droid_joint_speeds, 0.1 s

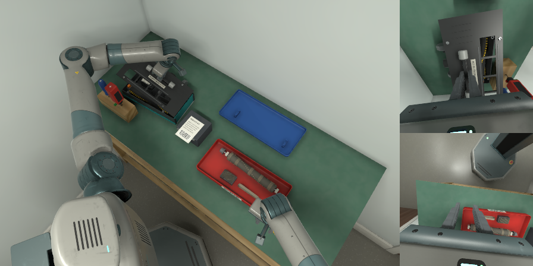R joints 105 21 -108 115 -83 73 -120, 504 -41 183, 0 0 -100, -50 86 0, 40. L joints 48 93 -57 102 74 -96 136, 363 729 156, -22 31 -92, -81 -59 -1, 11. Torso joints 748. Base. Camera 299 -163 1297, 10 44 -89, 93 -35 -7

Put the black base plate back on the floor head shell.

[0.00, 0.00, 0.00, 0.00, 0.00, 0.00, -0.01, 0.69, -0.08, 0.23, -0.24, -0.18, 0.45, 0.75, -0.33, 1.00, 0.000, 0.000, 0.000, 0.00]
